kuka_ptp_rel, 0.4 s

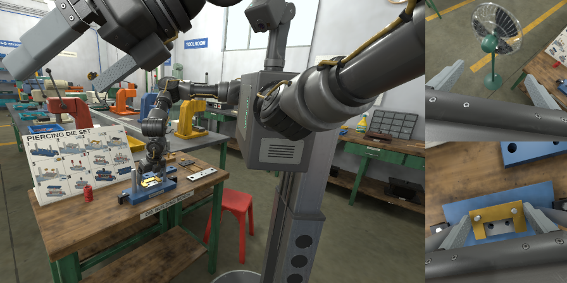R joints 92 7 -127 99 -67 -18 45, 522 -164 66, 26 -24 -94, -67 -74 0, 93. L joints 28 116 14 140 -65 4 -39, 409 449 530, 80 4 -60, -6 -99 -15, 110. Torso joints 795. Base. Camera 237 702 536, -1 -96 -29, -100 -1 6

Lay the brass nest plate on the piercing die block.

R: PTP_REL {A1 -0.48, A2 -0.04, A3 -0.14, A4 -0.57, A5 0.27, A6 -0.23, A7 -0.40}
R: GRIP(83.6)
L: PTP_REL {A1 -0.22, A2 0.06, A3 0.06, A4 -0.06, A5 0.10, A6 -0.08, A7 0.01}
